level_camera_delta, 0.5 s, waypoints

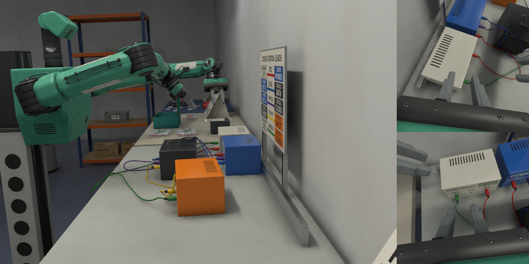R -29 193 1664, 65 76 -2, -3 0 -100, 30. L 88 182 1729, 11 75 -65, -99 1 -16, 30. Base. Camera 1210, -1 18 98, 100 4 0

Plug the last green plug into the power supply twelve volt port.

R498493498500500500500 L496498501500500501500
